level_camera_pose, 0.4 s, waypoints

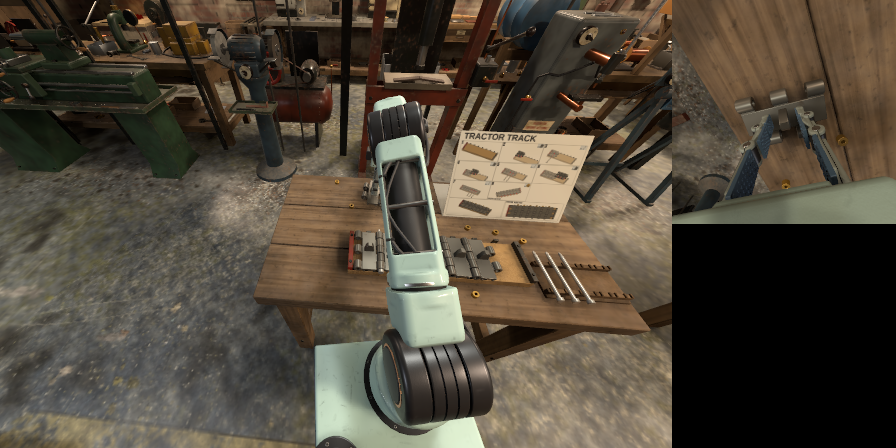R 158 599 695, 0 100 -1, -19 -1 -98, 40. Base. Camera 641, 0 77 64, 100 0 0
R540650424500600499481499402040 B500500500

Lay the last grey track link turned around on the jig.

R539650424500600500481500402000
